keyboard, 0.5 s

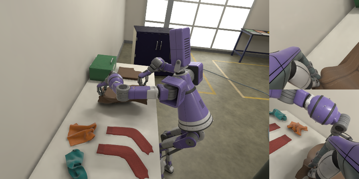R 129 734 1198, -1 99 -17, -98 -5 -19, 0, tips 15 35 124, 22 49 125, 2 50 125, -13 47 121. L -210 861 1225, -1 99 -11, 97 -2 -23, 0, tips 14 -37 125, 21 -49 125, 6 -48 125, -12 -47 122. Base. Camera 991, 5 54 84, 100 -9 0

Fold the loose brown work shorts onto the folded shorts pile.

B 17 -25 0.0
